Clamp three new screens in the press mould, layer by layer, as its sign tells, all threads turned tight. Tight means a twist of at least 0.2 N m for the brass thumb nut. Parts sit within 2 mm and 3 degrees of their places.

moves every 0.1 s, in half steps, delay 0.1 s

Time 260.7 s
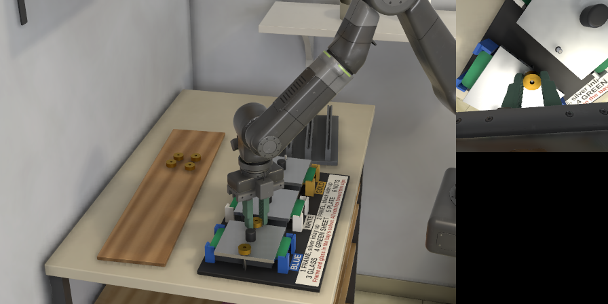C528 R512720592500600500591500541024e571590591

R503498500500606500500
R503498500500606500500
R501498502500606500500
R501498502500606500500
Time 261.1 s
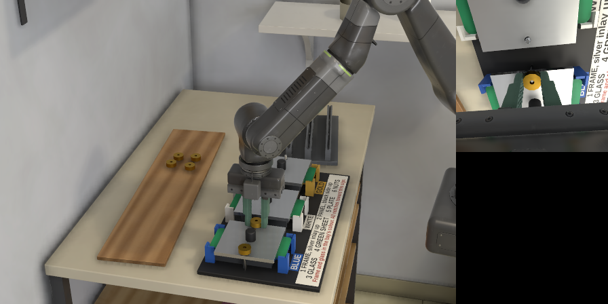C528 R513720592500600500593500464024e572590591

R501498502500606500500
R500498500500606500500
R500498500500608500500
R501498502500608500500
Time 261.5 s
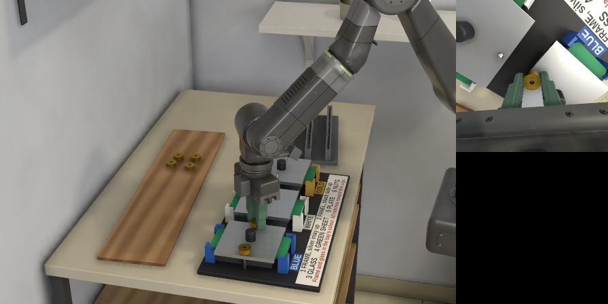C528 R513720592500600500540500408024e572590591

R501498502500606500500
R501498502500606500500
R501498502500606500500
R501498502500606500500
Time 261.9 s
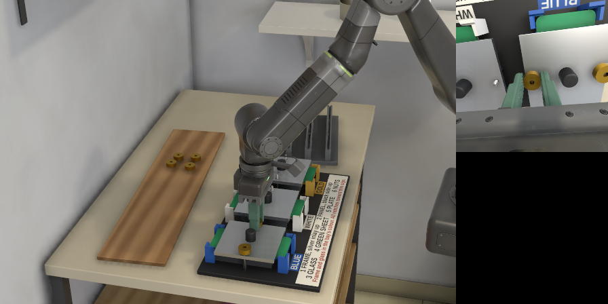C528 R513720592500600500462500408024e572590591

R500498503500608500500
R500498503500608500500
R501498502500606500500
R501498502500600500500
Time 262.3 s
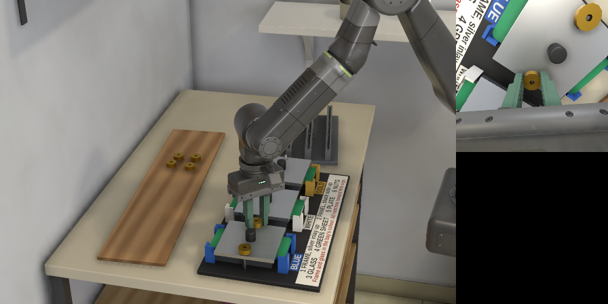C528 R513720592500600500407500463024e571590591

R503498503500564500500
hold
R503498503501506502500
hold
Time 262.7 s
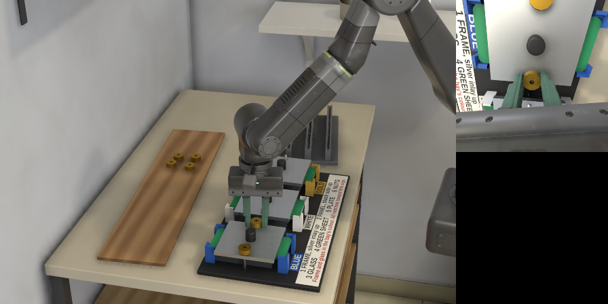C528 R512720592500600500400500508024e571590591

hold
R501498502500502500510
hold
hold
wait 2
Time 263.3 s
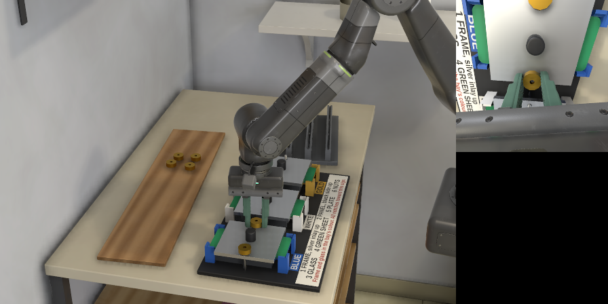C528 R513720592500600500400500509024e571590591

hold
R504498502500494500500
R504498502500462500500
R503498500500426500500
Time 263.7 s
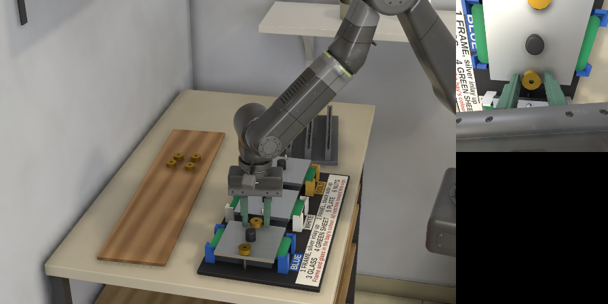C528 R512720592500600500400500508034e571590591

R503498500500410500500
R501498502500406500500
R501498502500406500500
R503498500500406500500
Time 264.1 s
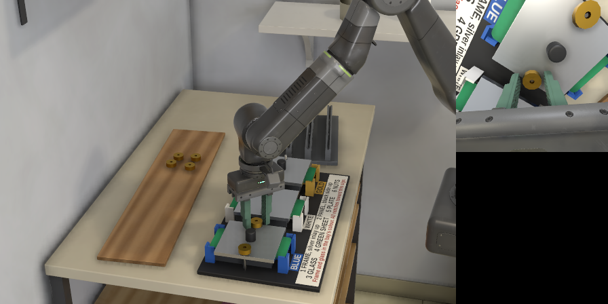C528 R512720592500600500414500448034e571590591

R503498500498406501500
R503496500498412501500
R503484503500444500500
R500470506500474500508
